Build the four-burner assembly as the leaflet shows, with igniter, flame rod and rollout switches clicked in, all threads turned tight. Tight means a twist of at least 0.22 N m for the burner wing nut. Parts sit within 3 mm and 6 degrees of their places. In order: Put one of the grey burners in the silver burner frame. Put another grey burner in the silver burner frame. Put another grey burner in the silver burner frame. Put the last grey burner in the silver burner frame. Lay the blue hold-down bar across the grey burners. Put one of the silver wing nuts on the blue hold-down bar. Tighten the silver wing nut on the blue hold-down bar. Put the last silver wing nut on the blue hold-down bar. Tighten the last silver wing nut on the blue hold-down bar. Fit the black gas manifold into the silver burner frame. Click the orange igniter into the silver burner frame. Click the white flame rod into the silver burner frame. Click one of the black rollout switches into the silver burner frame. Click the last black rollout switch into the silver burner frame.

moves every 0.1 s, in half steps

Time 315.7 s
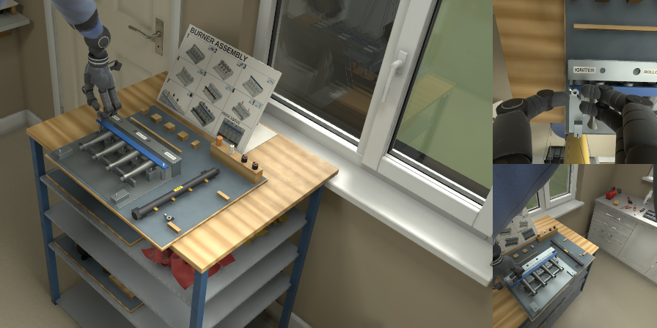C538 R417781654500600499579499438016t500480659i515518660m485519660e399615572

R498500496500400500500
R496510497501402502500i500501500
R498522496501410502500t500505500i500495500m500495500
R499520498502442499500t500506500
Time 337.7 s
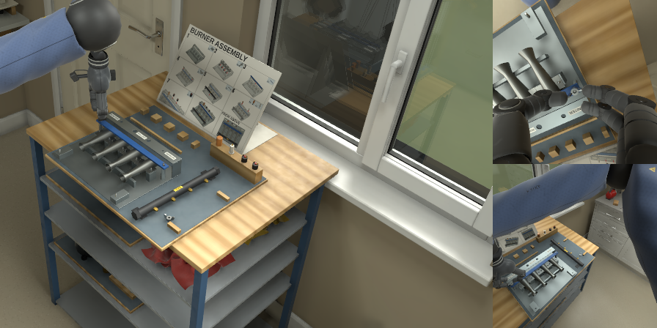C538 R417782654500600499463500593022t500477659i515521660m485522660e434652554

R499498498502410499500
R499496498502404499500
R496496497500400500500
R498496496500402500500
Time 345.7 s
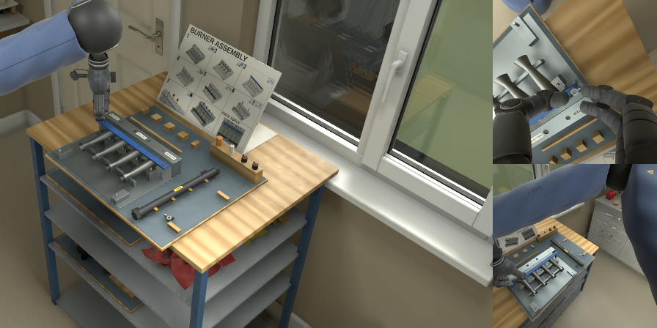C538 R417782654500600500478500597017t500479658i515518660m485519661e435653554

R498494496500402500500
R498496496500400500500
R497496499500400500500
R499498498500398500500e475466517
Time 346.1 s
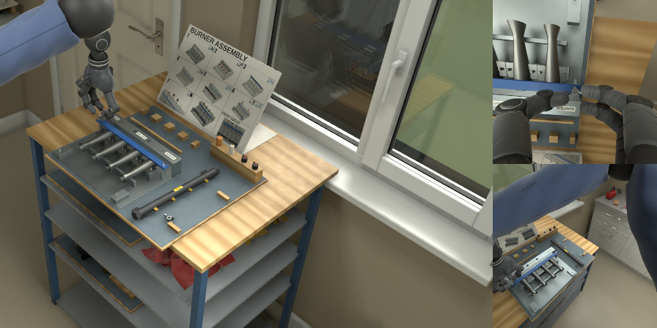C538 R417782654500600500424500564017t500479658i515519660m485519661e430645556

R499496498500396500500
R498496496500396500500
R496496497502400499500
R498496496502398499500e471468519
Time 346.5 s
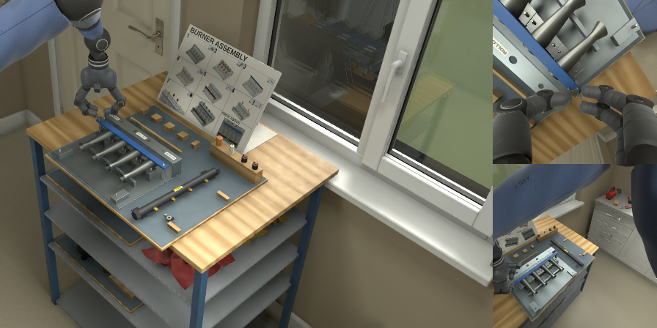C538 R417782654500600500400500494017t500479658i515519660m485519661e424637559

R499496498500396500500
R497502499500398500500
R497514499500398500500e472482530
R499520498500408500500t500506500i500495500m500494499e473486531
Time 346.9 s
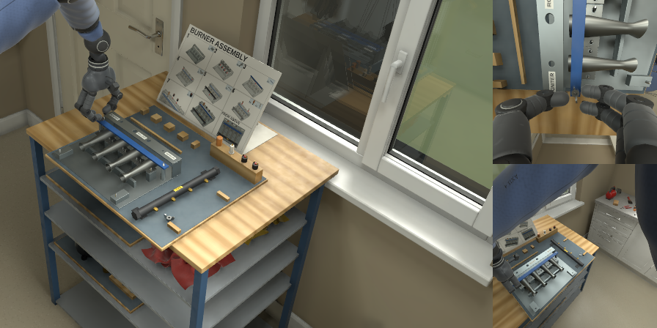C538 R417784654500600499439500421017t500480658i515519660m485519661e417630564

R499518498500444500500e488498524
R499510498i500495500e504508512
R498502496503498501500t500503500i500495500m500495500e507510505
Rt500503500i500495500m500495500e505510502
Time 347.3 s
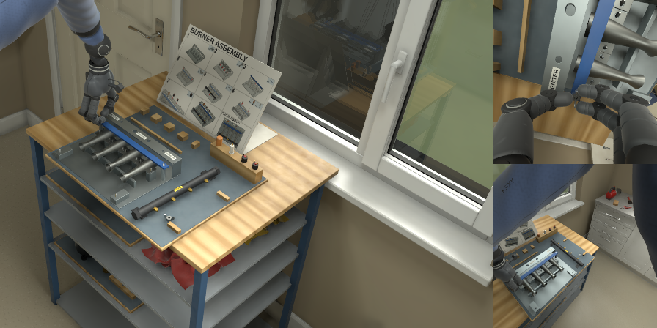C538 R417787654500600500452500412005t500485659i515513660m485513660e415629566

R498496496500500500500t500498500i500501500
Rt500500499i500499499m500500499
Rt500510494i500491495m500493496
Rt500519488i500484491m500486491
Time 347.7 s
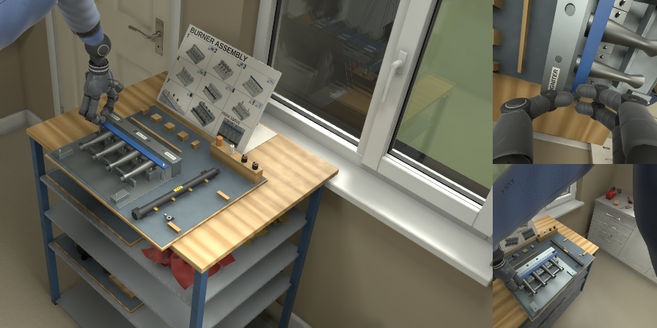C538 R417787654500600500452500412003t500486658i515512660m485511660e415629566

R497496499500510500500t500523484i500480488m500481488
R496496497500548500500
R498496496500584500500t500523483i500480488m500480488
R498498496500602500500
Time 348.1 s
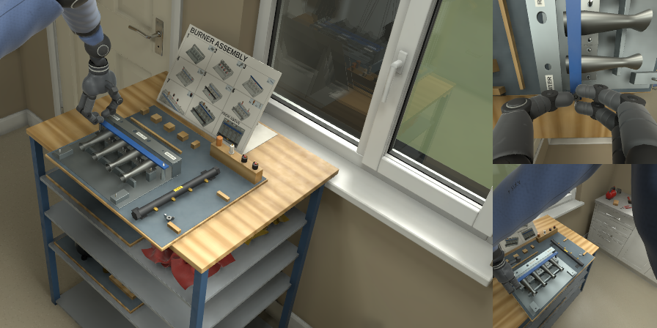C538 R417787654500600500427500432002t500486658i515511660m485511660e419632564

R498498496500606500500e538546487
R496498497499604503500
R497498499499602503500
R497498499501600502500e530544494
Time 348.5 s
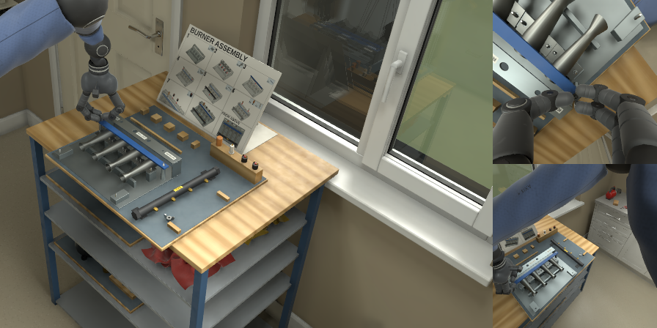C538 R417787653501600500401501511002t500486658i515511660m485511660e426641559

R497498499501600502500
R497498499499600503500
R497498499499600503500
R497498499501600502500
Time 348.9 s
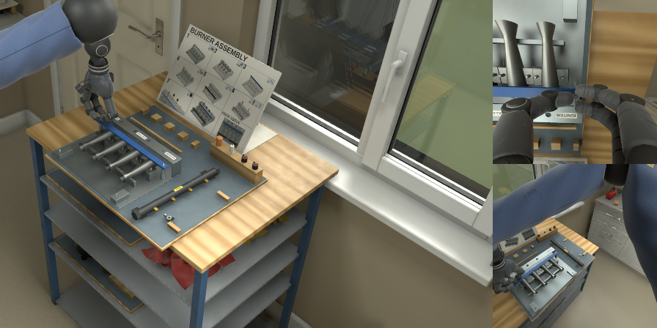C538 R417787653501600499427501568002t500486658i515510660m485511660e432649557

R497498499501600502500e523542493
R498498501501602502500
R498498501500600500500
R498498501503596501500
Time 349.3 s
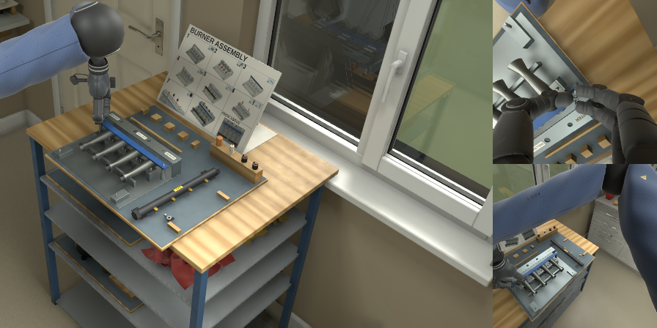C538 R417787653501600499501501600002t500486659i515509660m485512660e436656555

R498498501503564501500
Rt500524482i500483488m500478486
R497498499501506502500
hold
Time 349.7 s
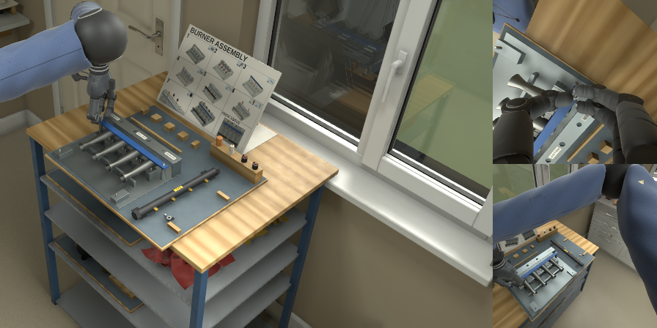C538 R417787653500600499520501598002t500486659i515508660m485513661e438659555

R497498499503502501500
hold
Rt500520486i500487491m500481489
Rt500508495i500495497m500492496
R497496499t500499500i500501500m500499500
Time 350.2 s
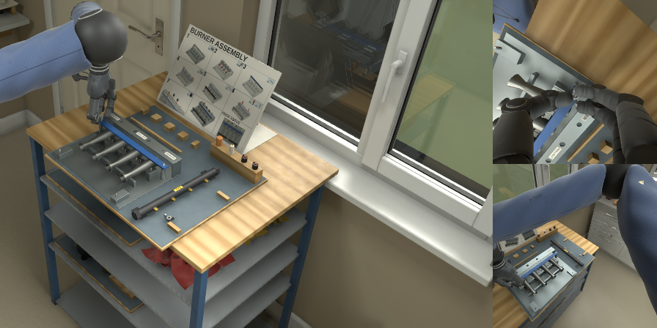C538 R417787653500600499520501598002t500486659i515508660m485513661e438660554

Rt500498500i500502500m500501500
Rt500497500i500504500m500503500
Rt500496500i500505500m500504500
Rt500492499i500511500m500509499
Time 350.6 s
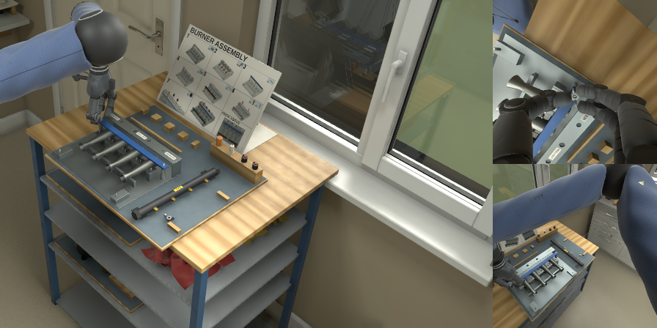C538 R417787654500600500521500598007t500483659i515511660m485515661e438660554

Rt500500499i500504500m500501499
R500484496t500494500i500510501m500506500
R501468493t500491501i500511501m500508500
R509462482500504500500i500510500
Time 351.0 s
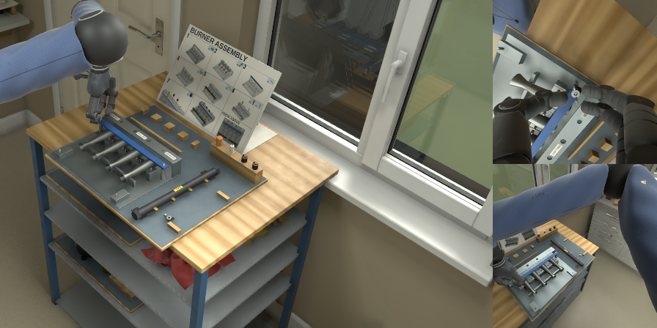C538 R417784653500600500521500598024t500476659i515522660m485523660e438659552

R520466468500508500500t500495500e505492466
R535478449500510500500e499472453
R546490432499514498500e482440451
R556500420499516498500e472424449
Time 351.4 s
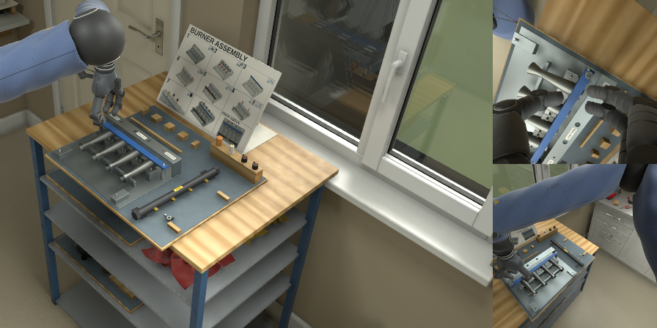C538 R424780643500600500528500596035t500471659i515528660m485528660e437652542

R560504414500518500500e484448441
R564504410500520500500e498478429
R569508405500520500500e503490425
R572510399500522500500e497488428
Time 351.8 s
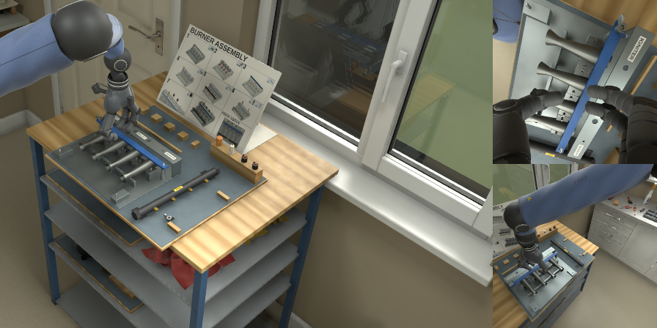C538 R438782624500600500542500591035t500471659i515528660m485528660e434643526

R571508397499522498500
R571508397499522498500
R572506399499522498500
R572508399500522500500
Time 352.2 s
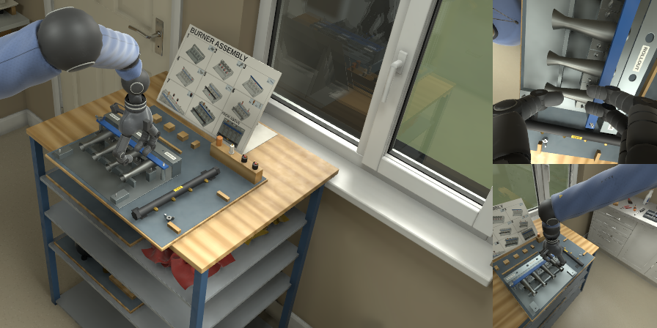C538 R453784603500600500556500583035t500471659i515528660m485528660e432639509

R570512400498522501500e490492454
R570516400497520499500
R572518399499520498500
R570516402499522498500
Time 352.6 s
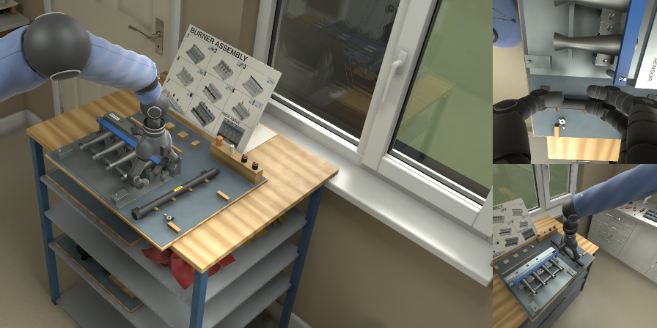C538 R469788581500600500568500573035t500471659i515528660m485528660e429637498

R563516408499520498500
R553514422499516498500
R537508445499512498500
R521502467499508498500
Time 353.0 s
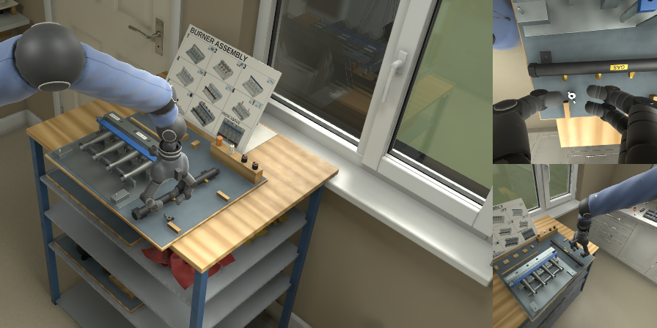C538 R480791565500600500577500564035t500471659i515528660m485528660e428638491

R507500487
R499498498
hold
hold
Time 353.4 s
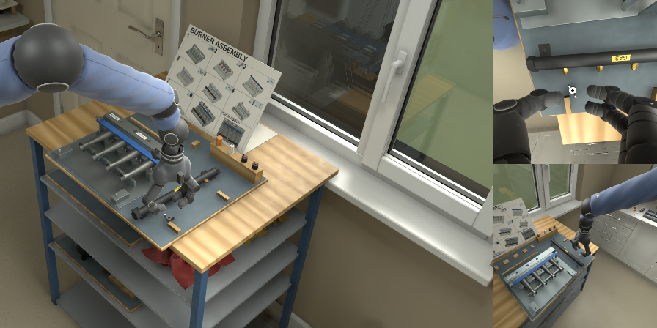C538 R482792563500600500578500563035t500471659i515528660m485528660e428638490

hold
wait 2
R496498502
hold
hold
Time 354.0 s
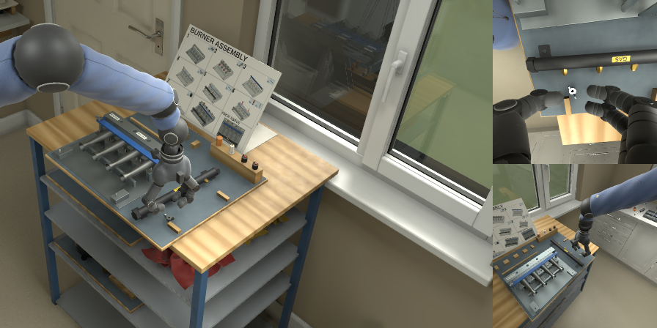C538 R481792563500600500578500563035t500471659i515528660m485528660e428638490

hold
R495512498
R490528498
R490532498e519522515
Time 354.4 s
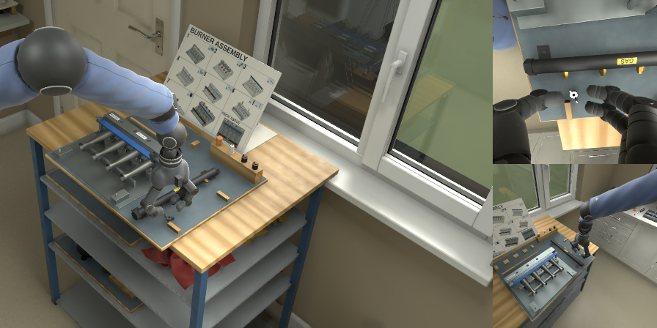C538 R480796563500600500578500563035t500471659i515528660m485528660e429640490

R495528498t500505500i500496500m500495500e517520516
R496526497t500506500i500495500e516522514
R497522499m500495500
R500510500t500503500i500495500m500495500
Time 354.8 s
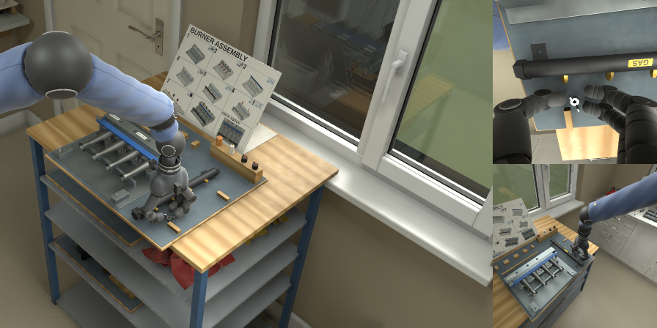C538 R480802563500600500578500563025t500476659i515523660m485523660e431642492

Rt500502500i500495500m500495500
Rt500502500i500495500m500495500
Rt500503500i500495500m500495500
Rt500504500i500495500m500495500
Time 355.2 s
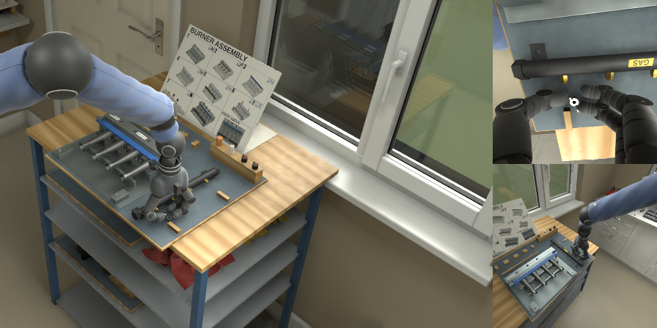C538 R480802563500600500578500563016t500479659i515517660m485517660e432643492

R497498499t500504500i500495500m500495500
Rt500504500i500495500m500495500
Rt500504500i500495500m500495500
Rt500504500i500495500m500500499
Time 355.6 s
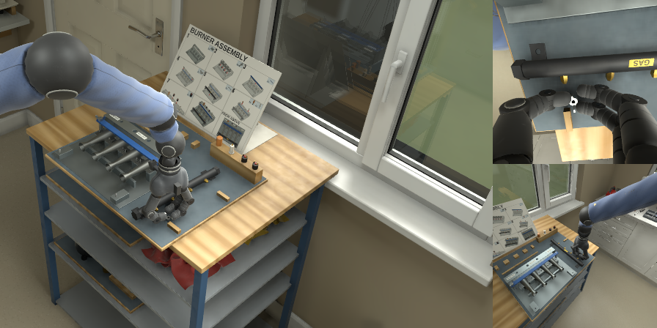C538 R480802563500600500578500563006t500483659i515511660m485512661e432643492

Rt500499499i500495500
Rt500501499i500500499m500498499
Rt500502498i500500499m500495499
Rt500504498i500500499
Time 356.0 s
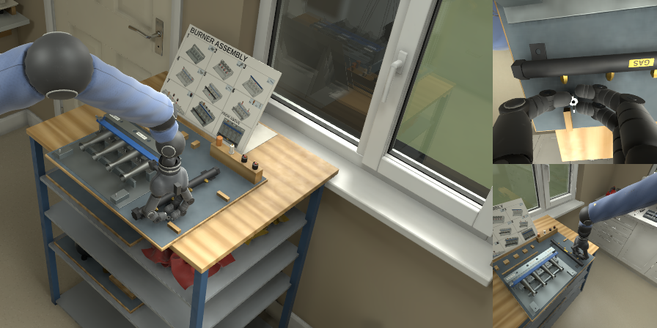C538 R480802563500600500578500563005t500483659i515509659m485512660e432643492

hold
R497496499t500504498i500498499m500495498
R497490499t500505498
R497482499t500505497i500498499m500494497
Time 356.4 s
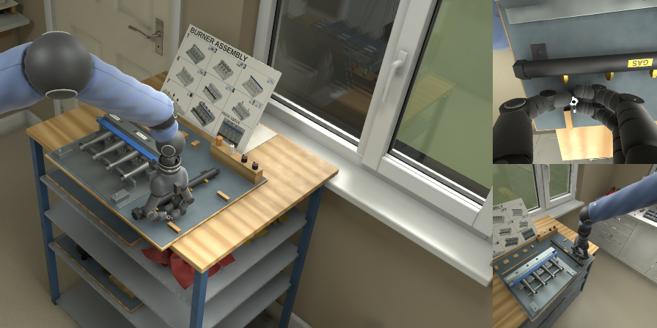C538 R480801563500600500578500563004t500484659i515508658m485513661e431642492

R498470501500492500500
R498464505500482500500
R496462513500460500500
R494466519501438502500
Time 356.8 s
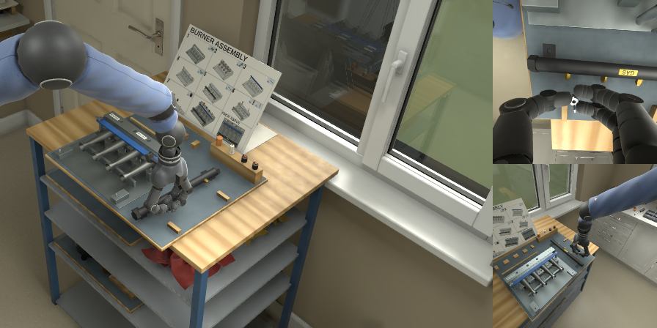C538 R480794565500600500562500578003t500484659i515507658m485513661e429638493

R495472525500418500500
R493478530500404500500
R492484533500398500500e492474564
R492486533500396500500e491476567
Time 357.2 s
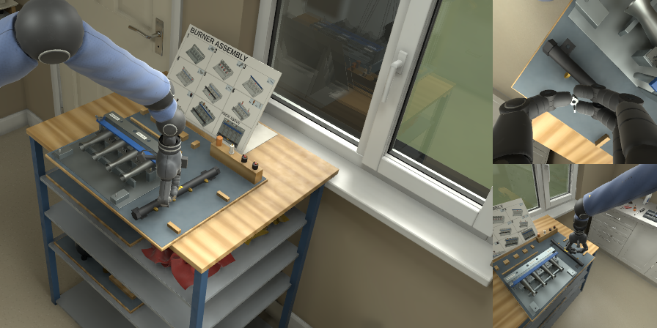C538 R479790572500600499497501600003t500484659i515507658m485513661e426631503

R492486533502396499500e489478564
R494486532502396499500
R493486530500396500500
R493488530500396500500
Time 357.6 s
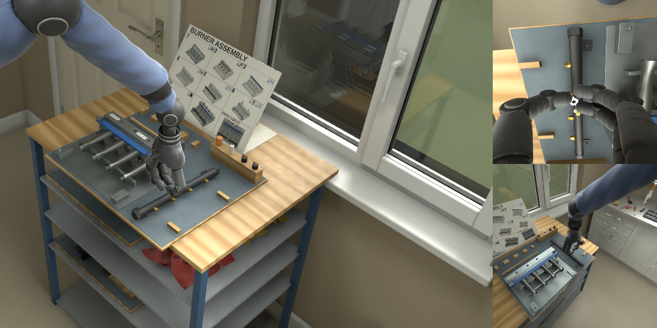C538 R478788578500600499435500576003t500484659i515507658m485513661e422624516

R491488531502396499500
R493486530502396499500e482484567
R493486530500394500500e480484572
R493486530500396500500e480488571
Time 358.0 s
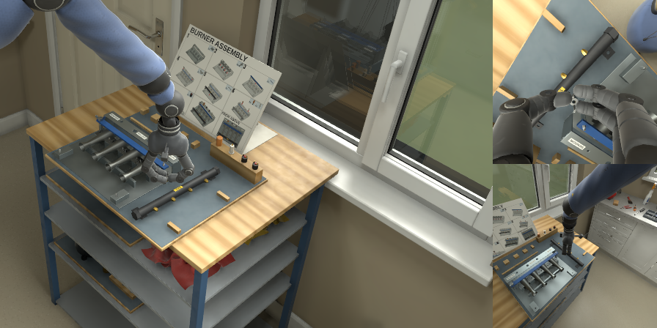C538 R477786585500600499400500509003t500484659i515507658m485513661e417619529

R491488531503396501500e480490568
R491486531503396501500t500505498m500493496
R493486530502396499500
R493486530502396499500
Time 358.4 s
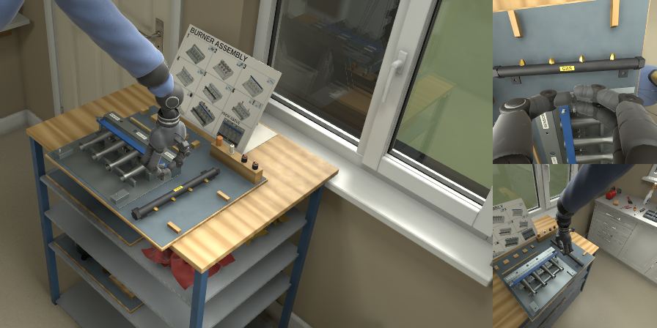C538 R475784593500600500429500430003t500484659i515507658m485513661e410615544

R493486530502396499500
R492486529500396500500e473502576
R493486530500396500500e472504579
R493488530502398499500e475508571
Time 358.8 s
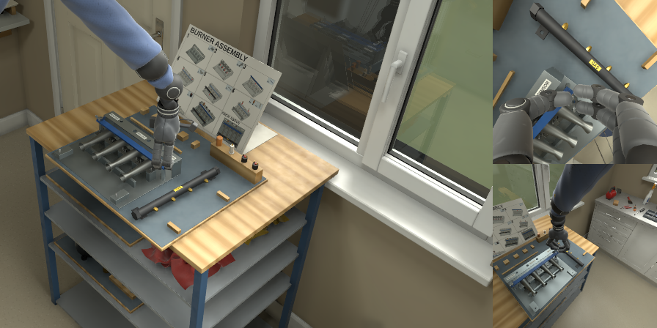C538 R474782600500600499498499400003t500484659i515507658m485513661e403612559

R494490528502402499500
R494494523501412502500
R495496516501436502500e502514526
R496500509502460499500e519514497
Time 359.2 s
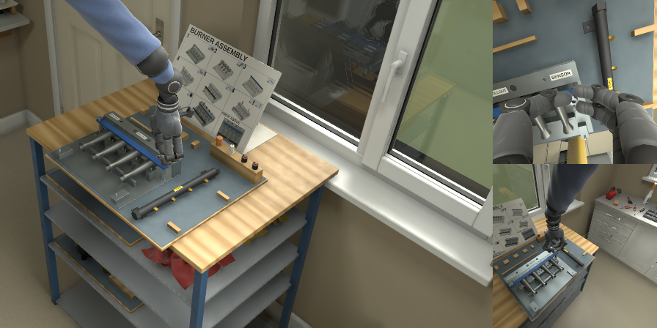C538 R474782605500600499552500415003t500484659i515507658m485513661e398613570

R497500504502480499500e521512489
hold
hold
hold
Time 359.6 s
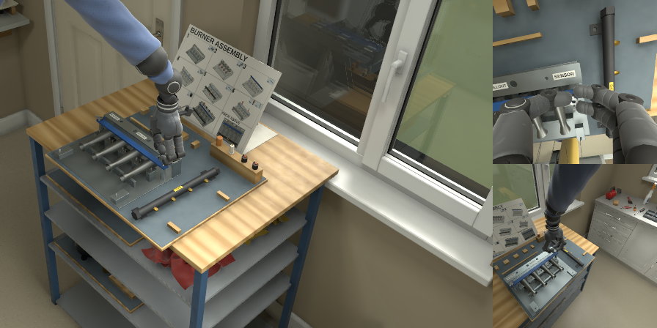C538 R473782606500600500557500418003t500484659i515507658m485513661e399613568

hold
hold
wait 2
R498496496
R499496494
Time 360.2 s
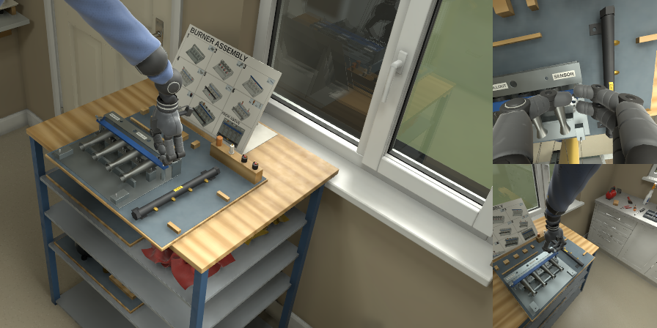C538 R473782606500600500556500417003t500484659i515507658m485513661e399613568

hold
hold
hold
R503502496
R508510494
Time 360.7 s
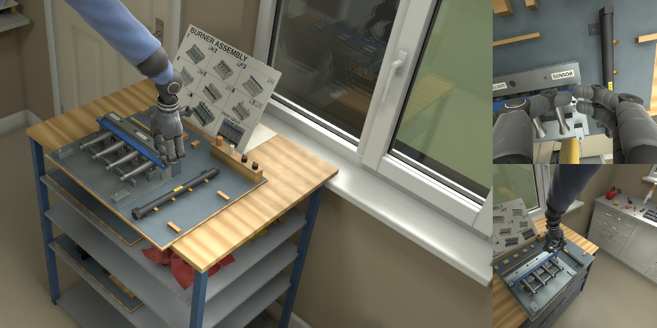C538 R474782605500600500556500417003t500484659i515507658m485513661e399613568

R506512495
R501510497
R497506499
R496504497
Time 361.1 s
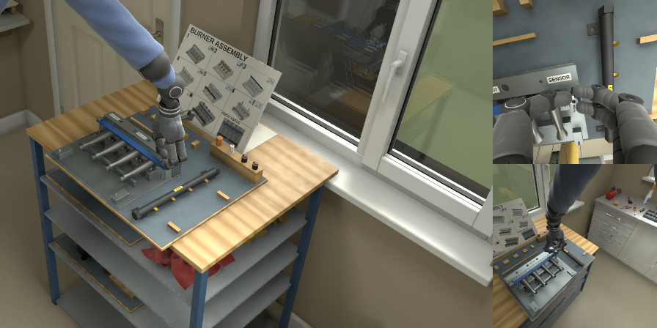C538 R475785605500600500557500417003t500484659i515507658m485513661e401615569

R496504497
hold
R498500496
hold
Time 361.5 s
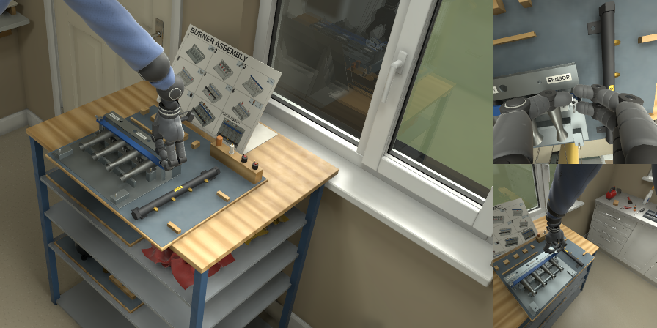C538 R475786605500600500557500418003t500484659i515507658m485513660e401616569

hold
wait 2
R499490498t500502499m500496498
R497484499500498500500t500500499m500499500
R497472499500484500500t500498500i500502500m500502500e504498491
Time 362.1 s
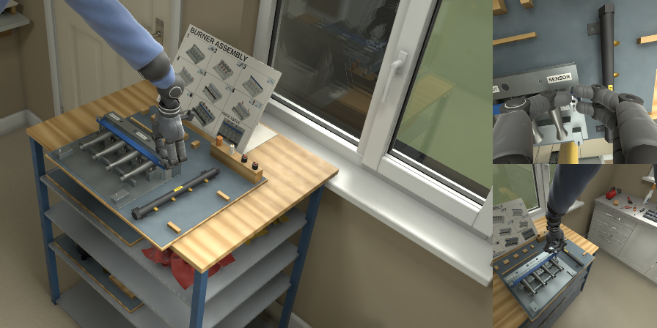C538 R475784605500600500558500419004t500484659i515507658m485513661e401615569

R496468500500472500500t500499500i500501500m500501500e505496479
R488476495500478500500t500496500i500508501m500505500e509498478
R484490490500488500500i500510502m500505500e513502478
R487508491500494500500e526512480
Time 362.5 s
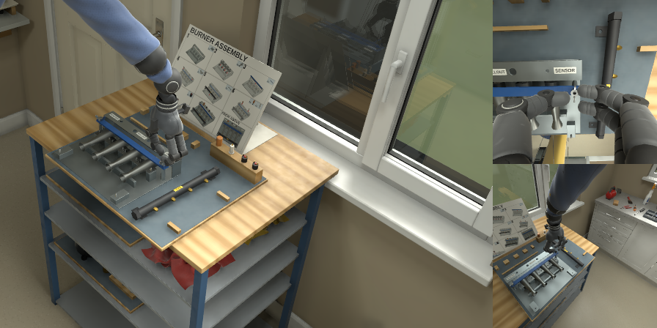C538 R473781604500600500569500428013t500480659i515515659m485517660e400612563

R494522496500496500500t500507499i500496501m500494499e531524491
R498522496i500496501m500495500e524524504
R499512498i500495500m500495500
Rt500504500i500495500m500495500
